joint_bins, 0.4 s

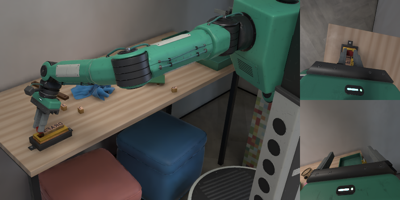R joints 12 -9 8 126 25 -57 162, 635 -205 996, 96 27 -7, 26 -96 -14, 110. L joints 85 107 -107 87 -113 69 96, 263 862 821, -11 38 -92, 96 29 0, 21. Torso joints 584. Base. Camera -898 1063 1648, 74 -41 -53, -47 -88 4

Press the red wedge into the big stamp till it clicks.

128 128 128 128 128 128 128 255 127 127 126 127 128 125 129 0 128 128 128 128
